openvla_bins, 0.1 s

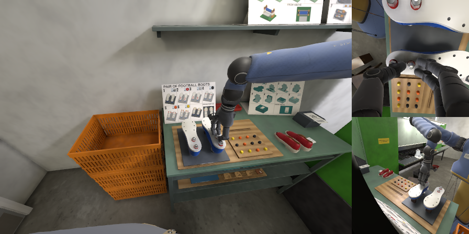R 234 100 648, 0 77 63, -13 -63 77, 22, tips 0 -22 176, 15 25 178, -15 21 178. Base. Camera 638, 0 -77 -64

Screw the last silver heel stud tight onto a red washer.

128 127 127 128 124 125 34 128 128 128 128 128 128 128 128 128 128 128 128
